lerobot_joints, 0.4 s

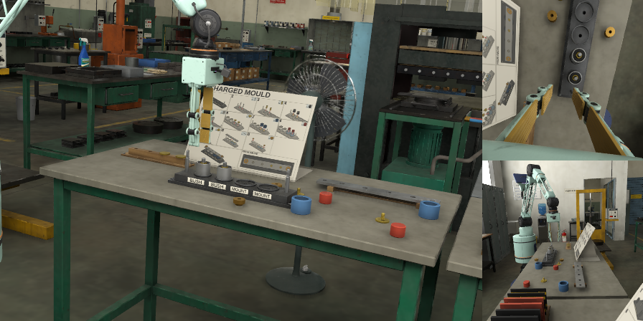R joints 52 29 110 0 40 -142, 456 -557 139, 0 -1 -100, -100 0 0, 55. Torso joints 83. Base. Camera -1050 -1403 481, 88 41 -23, 44 -90 8
{"j1.pos": 52.5, "j2.pos": 29.3, "j3.pos": 110.1, "j4.pos": -0.4, "j5.pos": 40.0, "j6.pos": -142.4, "grip.pos": 31, "t1.pos": 82.6, "forward.pos": 0.0, "left.pos": 0.0, "turn_left.pos": 0.0}

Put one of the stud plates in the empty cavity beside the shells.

{"j1.pos": 44.7, "j2.pos": 29.5, "j3.pos": 111.6, "j4.pos": -0.2, "j5.pos": 38.9, "j6.pos": -134.8, "grip.pos": 33, "t1.pos": 82.6, "forward.pos": 0.0, "left.pos": 0.0, "turn_left.pos": 0.0}
